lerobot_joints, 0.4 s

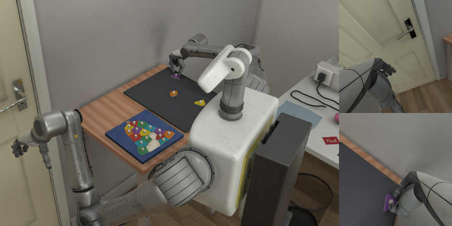R joints 30 72 -41 62 79 -37 5, 635 -732 33, 0 0 -100, 98 -20 0, 9, tips 16 33 134, 17 69 136, 7 47 80, -11 43 71. L joints 37 12 -6 118 9 -115 20, 635 225 224, 0 0 -100, -100 0 0, 104, tips 9 10 133, 25 -112 135, 6 -113 135, -11 -113 131. Torso joints 740. Base. Camera -297 971 1341, 38 -68 -63, -86 -51 3
{"right_j1.pos": 30.1, "right_j2.pos": 71.6, "right_j3.pos": -40.8, "right_j4.pos": 61.7, "right_j5.pos": 79.2, "right_j6.pos": -36.5, "right_j7.pos": 5.2, "right_grip.pos": 8, "right_thumb_x.pos": 15.7, "right_thumb_y.pos": 33.1, "right_thumb_z.pos": 134.1, "right_index_x.pos": 16.6, "right_index_y.pos": 68.6, "right_index_z.pos": 135.8, "right_middle_x.pos": 7.2, "right_middle_y.pos": 47.3, "right_middle_z.pos": 79.9, "right_ring_x.pos": -10.7, "right_ring_y.pos": 43.4, "right_ring_z.pos": 71.2, "left_j1.pos": 37.2, "left_j2.pos": 11.6, "left_j3.pos": -5.5, "left_j4.pos": 117.6, "left_j5.pos": 8.7, "left_j6.pos": -115.5, "left_j7.pos": 19.8, "left_grip.pos": 100, "left_thumb_x.pos": 8.8, "left_thumb_y.pos": 9.9, "left_thumb_z.pos": 133.1, "left_index_x.pos": 24.9, "left_index_y.pos": -112.5, "left_index_z.pos": 134.8, "left_middle_x.pos": 6.5, "left_middle_y.pos": -112.5, "left_middle_z.pos": 135.3, "left_ring_x.pos": -11.4, "left_ring_y.pos": -113.1, "left_ring_z.pos": 131.3, "t1.pos": 739.8, "forward.pos": 0.0, "left.pos": 0.0, "turn_left.pos": 0.0}

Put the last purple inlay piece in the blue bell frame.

{"right_j1.pos": 30.0, "right_j2.pos": 70.8, "right_j3.pos": -40.8, "right_j4.pos": 60.9, "right_j5.pos": 79.0, "right_j6.pos": -36.0, "right_j7.pos": 4.8, "right_grip.pos": 9, "right_thumb_x.pos": 15.4, "right_thumb_y.pos": 33.1, "right_thumb_z.pos": 134.0, "right_index_x.pos": 16.4, "right_index_y.pos": 68.6, "right_index_z.pos": 135.8, "right_middle_x.pos": 7.2, "right_middle_y.pos": 47.3, "right_middle_z.pos": 79.2, "right_ring_x.pos": -10.7, "right_ring_y.pos": 43.4, "right_ring_z.pos": 71.2, "left_j1.pos": 37.2, "left_j2.pos": 11.6, "left_j3.pos": -5.5, "left_j4.pos": 117.6, "left_j5.pos": 8.8, "left_j6.pos": -115.5, "left_j7.pos": 19.8, "left_grip.pos": 100, "left_thumb_x.pos": 8.8, "left_thumb_y.pos": 9.9, "left_thumb_z.pos": 133.1, "left_index_x.pos": 24.9, "left_index_y.pos": -112.5, "left_index_z.pos": 134.8, "left_middle_x.pos": 6.5, "left_middle_y.pos": -112.5, "left_middle_z.pos": 135.3, "left_ring_x.pos": -11.4, "left_ring_y.pos": -113.1, "left_ring_z.pos": 131.3, "t1.pos": 739.9, "forward.pos": 0.0, "left.pos": 0.0, "turn_left.pos": 0.0}
